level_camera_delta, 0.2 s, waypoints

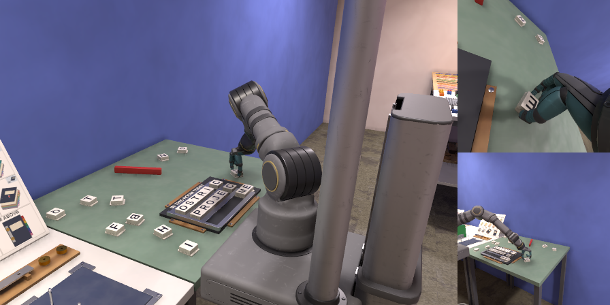R 44 568 1300, 0 100 1, -46 0 89, 24, tips 13 14 105, 13 65 106, 5 37 62. Base. Camera 587, 1 35 93, 100 -3 0

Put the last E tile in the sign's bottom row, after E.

R500503500500500500495t500503500i500495499m500500499 B500500500
